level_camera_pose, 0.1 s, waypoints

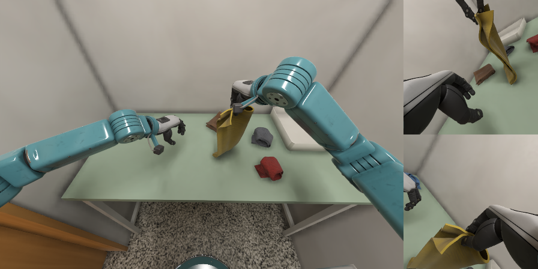R 111 289 396, -5 97 25, -21 -26 94, 0, tips 15 35 126, 21 49 125, 3 48 125. L -96 413 386, 13 97 20, -52 24 -82, 36, tips 15 -21 124, 21 -72 125, 4 -72 126. Base. Head -5 46. Camera 1365, 0 72 69, 100 0 0
R528572349495597525479474594000t500500500i500500500m500500500 L476603346513597520448524418036t500500500i500500500m500500500 B500500500 E500500

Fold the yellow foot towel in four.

R535562349496598519481480596000t504537483i497477488m502490495 L475603346513597521450525417036i500499500 E501500
